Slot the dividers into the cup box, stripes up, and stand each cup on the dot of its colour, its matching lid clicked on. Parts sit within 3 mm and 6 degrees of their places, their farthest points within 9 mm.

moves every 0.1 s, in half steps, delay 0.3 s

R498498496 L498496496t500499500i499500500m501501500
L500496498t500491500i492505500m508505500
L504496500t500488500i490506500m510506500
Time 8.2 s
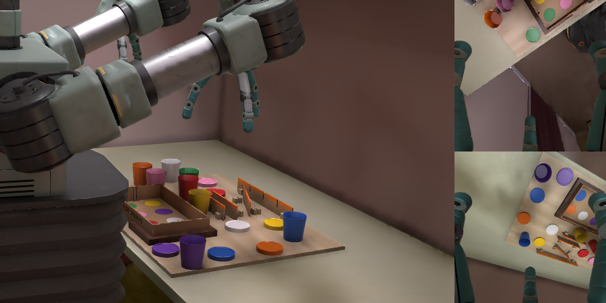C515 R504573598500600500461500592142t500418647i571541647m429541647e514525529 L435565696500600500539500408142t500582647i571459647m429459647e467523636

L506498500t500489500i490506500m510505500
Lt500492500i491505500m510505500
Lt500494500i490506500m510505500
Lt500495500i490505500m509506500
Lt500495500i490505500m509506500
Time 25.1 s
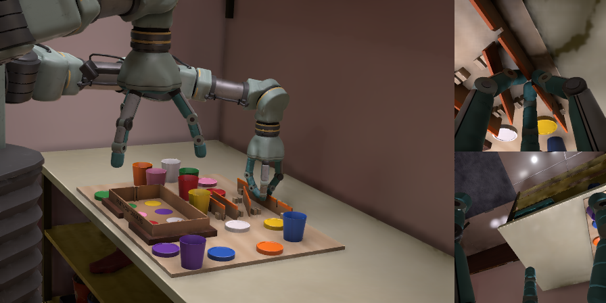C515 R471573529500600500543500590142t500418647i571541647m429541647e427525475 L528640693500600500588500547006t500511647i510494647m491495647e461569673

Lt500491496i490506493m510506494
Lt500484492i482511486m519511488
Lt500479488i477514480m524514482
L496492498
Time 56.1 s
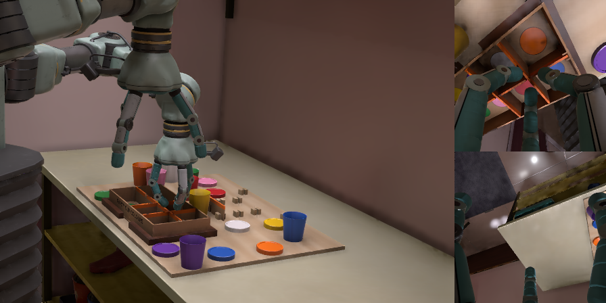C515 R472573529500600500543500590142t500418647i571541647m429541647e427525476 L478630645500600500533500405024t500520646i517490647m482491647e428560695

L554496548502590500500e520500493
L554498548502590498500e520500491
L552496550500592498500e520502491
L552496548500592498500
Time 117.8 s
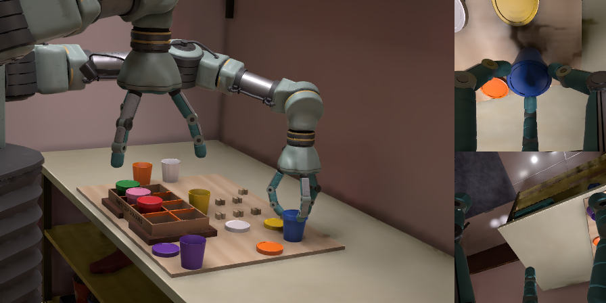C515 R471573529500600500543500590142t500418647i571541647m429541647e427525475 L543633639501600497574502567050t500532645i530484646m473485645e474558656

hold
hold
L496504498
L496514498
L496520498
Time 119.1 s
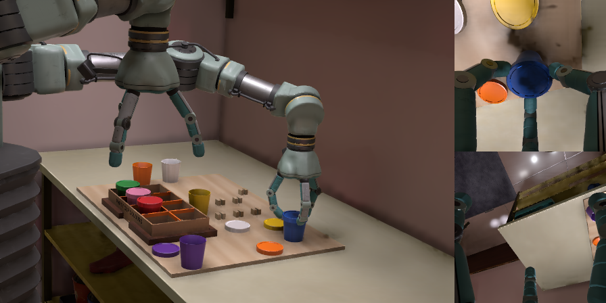C515 R471573529500600500543500590142t500418647i571541647m429541647e427525476 L543635639501600500574499568049t500533645i530483645m474485645e476559653

L492482500
L484444499
L468408497
L430394494
L394410492
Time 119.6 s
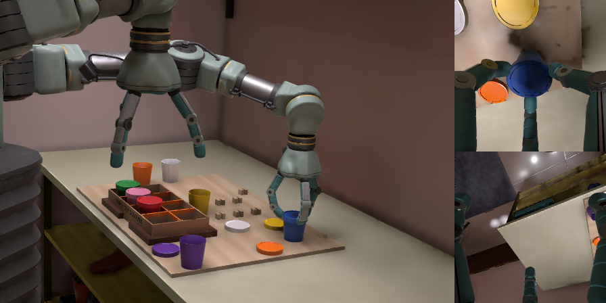C515 R472574529499600500543500590142t500418647i571541647m429541647e427525476 L543633639500600500574500567049t500533645i530483646m473485645e475558654

L362446491e423480597
L348476491e417500595
L340494490
L338500490
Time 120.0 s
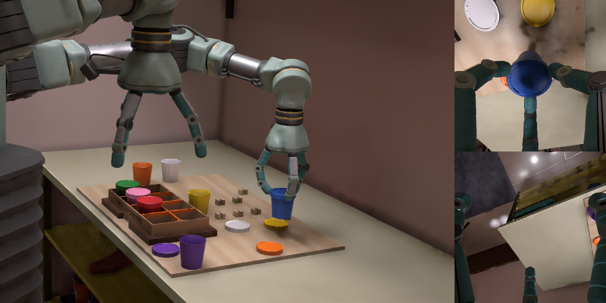C515 R471573529500600500543500590142t500418647i571541647m429541647e427525475 L530619638501600500574499567049t500533645i530483646m473485645e465550668

L335500488
L333498488
L333498488
L339496488
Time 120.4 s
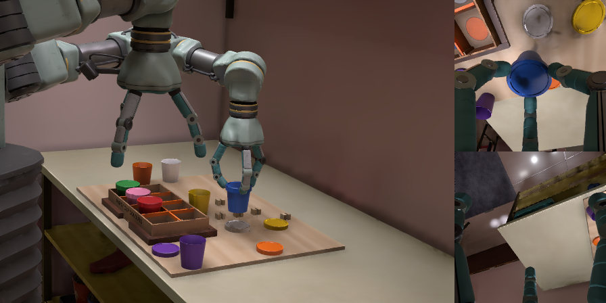C515 R472573530500600500543500590142t500418647i571541647m429541647e427525476 L505618636501600500574499567049t500533645i530483646m473485645e450554682

L360500491
L386504492
L424528495e466526513
L458550497e482518507
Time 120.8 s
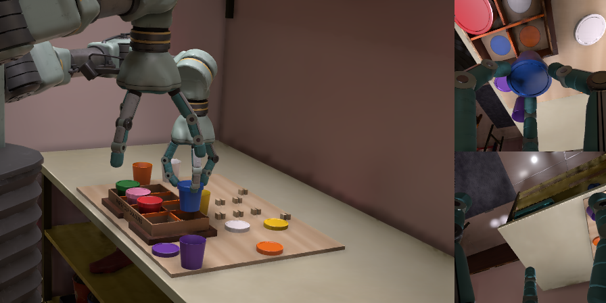C515 R471573529500600500543500590142t500418647i571541647m429541647e427525475 L480618634501600500574499568049t500533645i530483646m473485645e437562691

L482568499
L492570500
L496558500
L496540500
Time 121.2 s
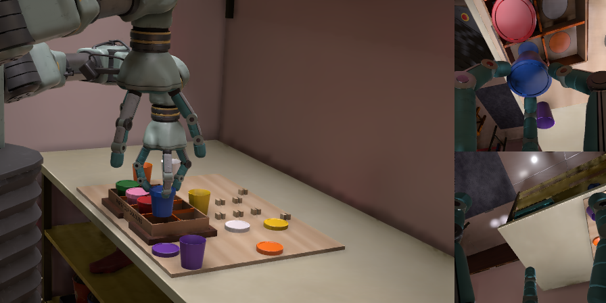C515 R471573529500600500543500590142t500418647i571541647m429541647e427525476 L471625634501600500574500567049t500533645i530483646m473485645e432566693

L498520498
hold
hold
hold
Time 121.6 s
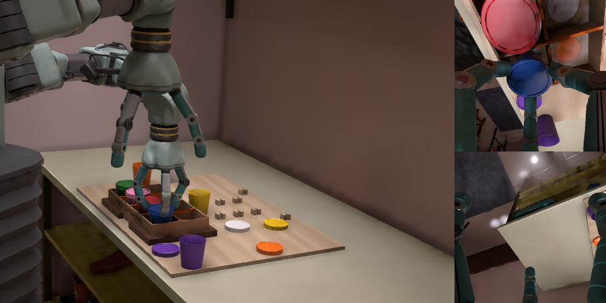C515 R471573529500600500543500590142t500418647i571541647m429541647e427525476 L470633634500600500574500567049t500533645i530483646m473485645e432566693

hold
Lt500487496i481511493m517509494
L498498500t500501500i499500500m501500500
Lt500502500i501499500m499500500
L498494500t500502500i502499500m499499500
L498478498t500503500i503499500m498499500
L498464492t500503500i503499500m498499500
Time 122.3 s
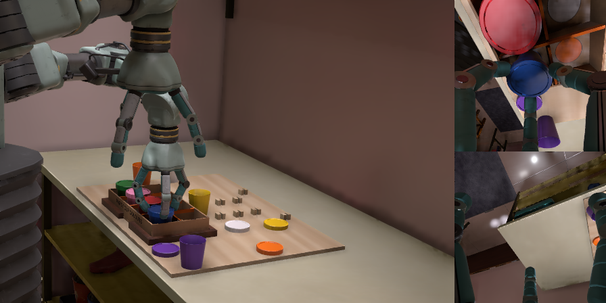C515 R471573529500600500543500590142t500418647i571541647m429541647e427525476 L470633634500600500574500567053t500534645i531482646m472484646e433566693

L501460470500498500500i502499500m498499500
L506470440500496500500t500502500m496497500
L515482403502492500500t500502501m496497501
L518492379500490500500t500502501i501499501
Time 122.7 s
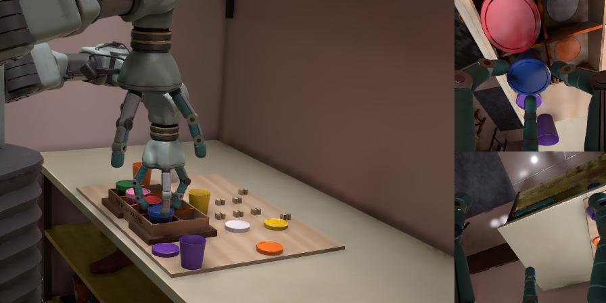C515 R472573529500600500543500590142t500418647i571541647m429541647e427525476 L470631633500600500574500568058t500537645i534481646m470483646e432566693

L516504387500490500500m498499501
L511510412
L504512450t500501500
L499506476498498500500
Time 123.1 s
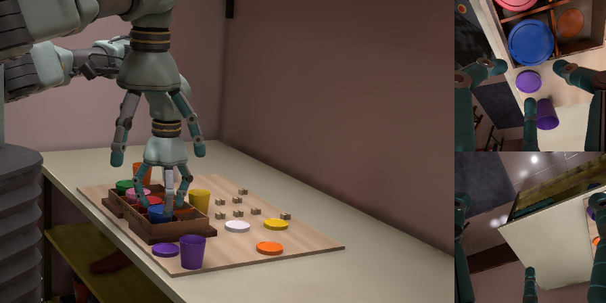C515 R471573529500600500543500590142t500418647i571541647m429541647e427525476 L473628619500600501571499570064t500540646i535480646m466480647e451556682

hold
hold
hold
hold
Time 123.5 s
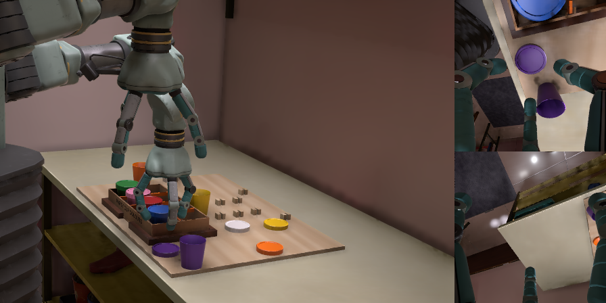C515 R471573529500600500543500590142t500418647i571541647m429541647e427525476 L475630610500600500569500572066t500541646i536480647m465480647e457555676

hold
L498496500
L500496502
hold
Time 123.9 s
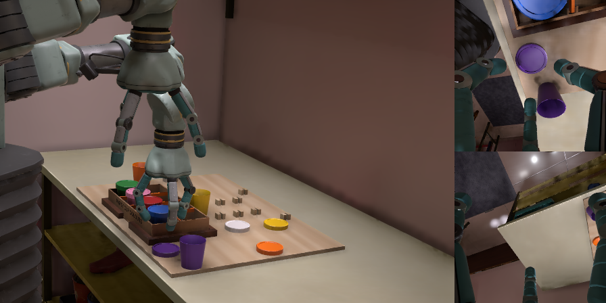C515 R471573529500600500543500590142t500418647i571541647m429541647e427525476 L475630610500600500569500572066t500541646i536480647m465480647e457555676

hold
hold
hold
L498510498
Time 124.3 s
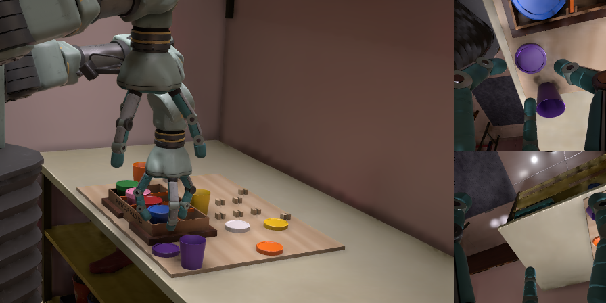C515 R471573529500600500543500590142t500418647i571541647m429541647e427525476 L475630610500600500569500572066t500541646i536480647m465480647e457555677

L498526498
L498550500
L498566500502498500500
L498570500
L498562498
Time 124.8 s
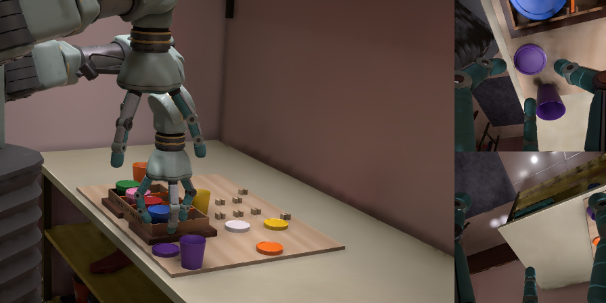C515 R471573529500600500543500590142t500418647i571541647m429541647e427525476 L475633610500600500569500572066t500541646i536480647m465480647e458556676

L498544498
L498528500t500496500i496502500m504502500
Lt500488500i490506500m509505500
Lt500493499i491505498m509505498
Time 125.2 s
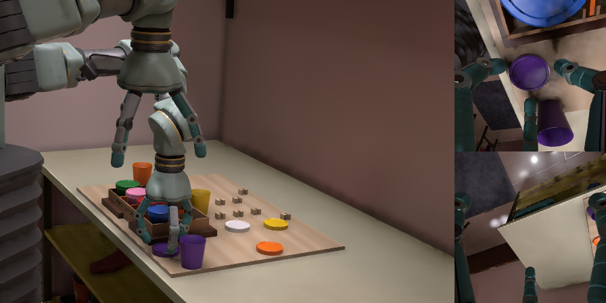C515 R472573529500600500543500590142t500418647i571541647m429541647e427525476 L475644610500600501568500573066t500541646i536480647m465480647e461559674

Lt500484495i478512492m522513492
Lt500476490i467518483m532519483
Lt500474489i465519481m534519481
Li466519482
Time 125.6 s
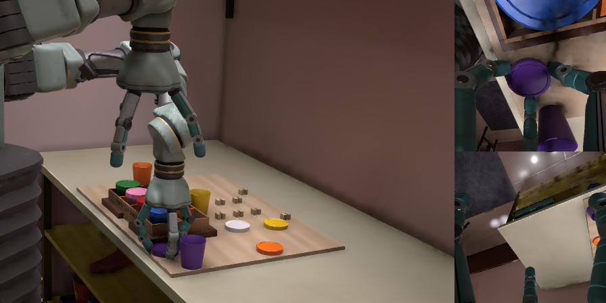C515 R471573529500600500543500590142t500418647i571541647m429541647e427525476 L475645610500600500569500573052t500533646i530483646m471483646e461560673

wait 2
L498476500
L500450498500500498500
L510408488496502498500
L521384473490504496500
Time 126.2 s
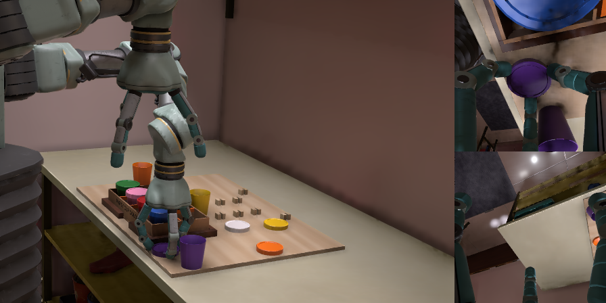C515 R471573529500600500543500590142t500418647i571541647m429541647e427525476 L475645610500600500569500573049t500531645i530484646m471484646e461560674

L546390448478508495500
L566420430470512493500e513472484
L568468430470512493500
L556504442476510493500
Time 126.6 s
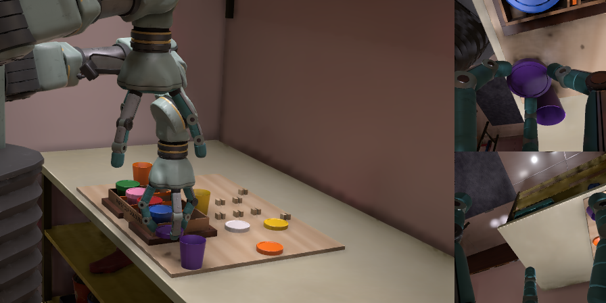C515 R471573529500600500543500590142t500418647i571541647m429541647e427525476 L478630607502600496570502572049t500531645i530484646m471484646e459556675

L533518467
L513514484492502496500
hold
hold
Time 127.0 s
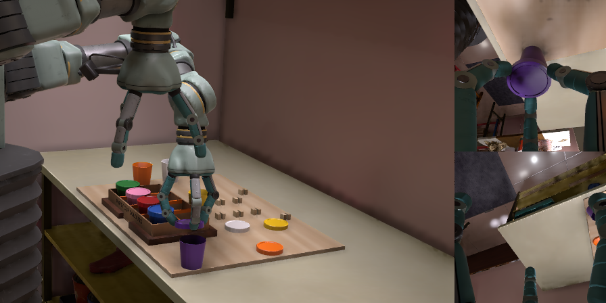C515 R472573529500600500543500590142t500418647i571541647m429541647e427525476 L489628597504598481574509566049t500531645i530484646m471484646e462554672

hold
hold
L498504498500500502500
L498510498
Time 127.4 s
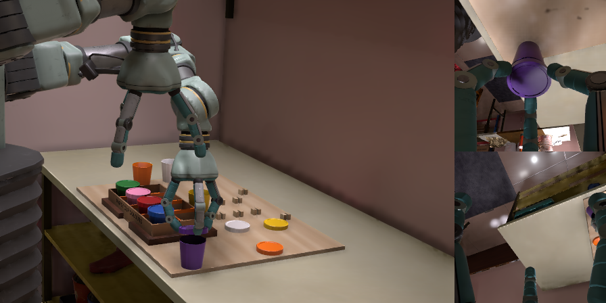C515 R471573529500600500543500590142t500418647i571541647m429541647e427525476 L489628596505598480574510566049t500531645i530484646m471484646e462555672

L496514498
L496514498
L498510496i465518482m534517482
L498506494
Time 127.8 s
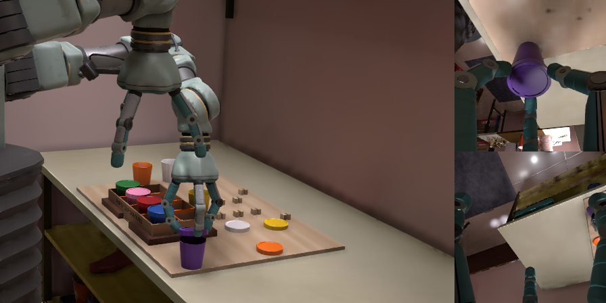C515 R471573529500600500543500590142t500418647i571541647m429541647e427525476 L489630596504598480574511566049t500531645i530484646m471484646e462555672

L500504492502500500500
L500502492504500500500
L500502492512500502500
L498502494520500503500
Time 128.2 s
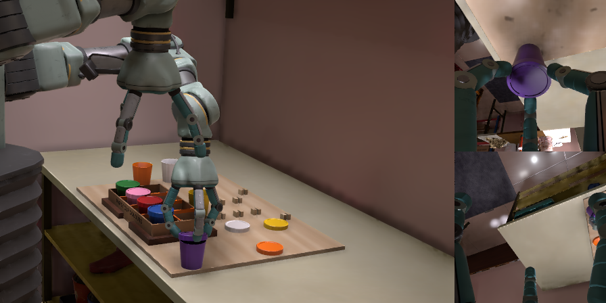C515 R471573529500600500543500590142t500418647i571541647m429541647e427525476 L489632595504598480574511566049t500531645i530484646m471484646e463556671

L498502494526500505500
L498500496528500505500
L498500496524500505500
L498498498518500503500
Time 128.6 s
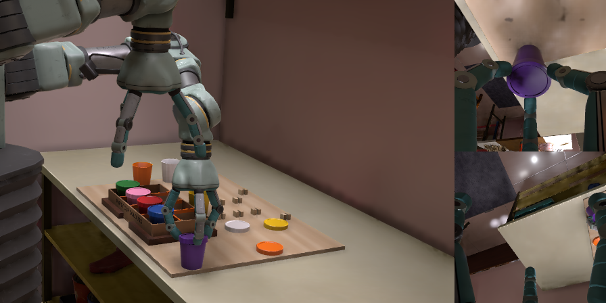C515 R471573529500600500543500590142t500418647i571541647m429541647e427525476 L489633595503599486574507567049t500531645i530484646m471484646e466555668

hold
L496498500
hold
hold
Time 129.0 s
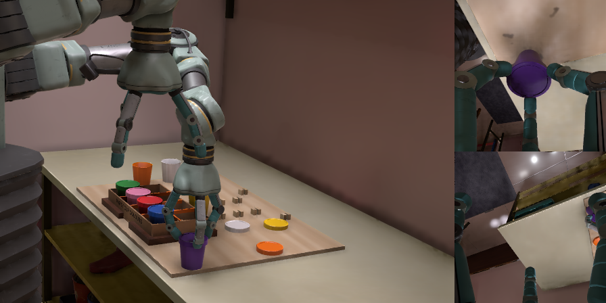C515 R471573529500600500543500590142t500418647i571541647m429541647e427525476 L489633595500600500574500567049t500531645i530484646m471484646e472552660

hold
hold
hold
L498506500
